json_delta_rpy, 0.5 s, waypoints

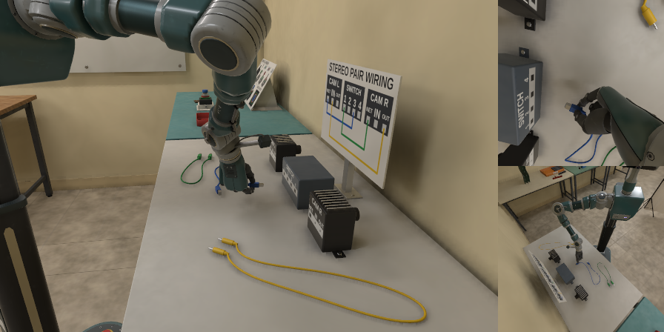R 437 -295 63, 86 30 -42, -37 -21 -90, 0, tips 25 54 118, 23 75 128, 5 40 64, -10 38 58, -21 38 54. Base. Camera -256 -862 463, 72 59 -37, 64 -77 0

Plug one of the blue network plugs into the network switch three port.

{"arm": {"position": {"x": 4.2, "y": -30.2, "z": 0.0}, "rotation": {"roll": 4.9, "pitch": -5.9, "yaw": 8.3}, "thumb": {"thumb_x": 0.1, "thumb_y": 9.8, "thumb_z": -5.5}, "index": {"index_x": -0.8, "index_y": -12.3, "index_z": -1.8}, "middle": {"middle_x": 0.0, "middle_y": -0.2, "middle_z": 0.4}, "ring": {"ring_x": -0.5, "ring_y": -0.4, "ring_z": 0.7}, "little": {"little_x": 0.9, "little_y": -0.3, "little_z": 0.5}}, "base": {"forward": -0.1, "left": 0.3, "turn_left": 0.0}}
